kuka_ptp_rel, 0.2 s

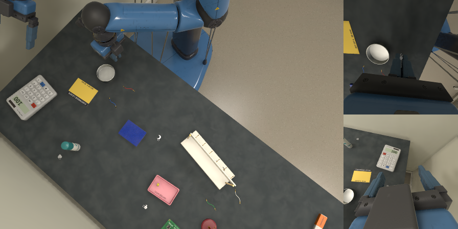R joints -17 -3 123 0 -73 -17, 530 -76 174, 69 21 -69, 48 -85 21, 94. L joints -27 -14 121 0 -106 127, 316 96 46, 1 -1 -100, -98 -18 -1, 8. Torso joints 757. Base. Camera 392 502 832, -12 -15 -98, -78 63 0

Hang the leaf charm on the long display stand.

R: PTP_REL {A1 0.04, A2 0.04, A3 -0.06, A4 0.04, A5 0.01, A6 -0.03}
L: PTP_REL {A1 5.07, A2 -1.77, A3 6.51, A4 -0.03, A5 -2.79, A6 1.25}
L: GRIP(5.8)
